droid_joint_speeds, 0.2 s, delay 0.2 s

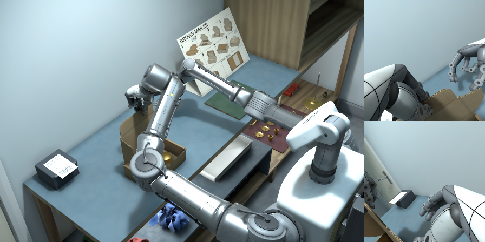R joints 66 32 -20 51 98 -73 15, 818 -132 156, -33 79 -51, 93 36 -4, 41, tips 14 22 134, 26 79 136, 7 79 135, -11 43 71. L joints 89 23 -58 75 53 -91 66, 776 -31 236, -2 0 -100, -100 -3 2, 0, tips 17 -40 134, 24 -53 135, 9 -53 134, -11 -46 61. Torso joints 621. Base. Camera -194 887 1289, 49 -59 -64, -78 -63 -2

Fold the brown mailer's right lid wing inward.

[-0.23, 0.08, 0.06, 0.43, 0.08, 0.01, 0.15, 0.61, 0.000, 0.000, 0.000, 0.000, 0.000, 0.000, 0.000, 0.000, 0.000, 0.000, 0.000, 0.000, 0.00, 0.00, 0.00, 0.00, 0.00, 0.00, 0.00, 1.00, 0.000, 0.000, 0.000, 0.000, 0.000, 0.000, 0.000, 0.000, 0.000, 0.000, 0.000, 0.000, 0.000, 0.000, 0.000, 0.00]
